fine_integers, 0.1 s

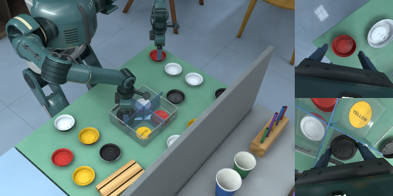R 424 -63 832, 0 0 -100, 65 -76 1, 83. L 268 340 826, 0 0 -100, 70 -71 0, 95. Base. Camera 1116 -802 2072, -41 52 -75, 76 65 3
42448,-6336,83241,29435,10853,43,8254,26779,33991,82596,29037,11901,-23,9543,0,0,0

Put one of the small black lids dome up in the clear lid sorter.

42446,-6338,80541,29442,10864,80,8058,26777,33991,80696,29036,11899,-6,9543,-11,2,0
